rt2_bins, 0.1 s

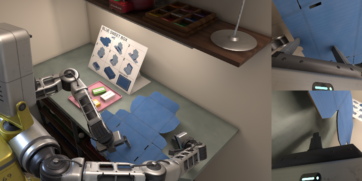R 607 -259 31, 29 78 -56, 4 57 82, 0. L 370 -112 24, 37 -1 -93, 80 -50 33, 110. Base. Camera -79 -704 983, 54 56 -63, 72 -69 0

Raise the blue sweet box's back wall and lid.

0 131 139 126 128 128 128 254 128 128 128 128 130 128 0 128 128 128
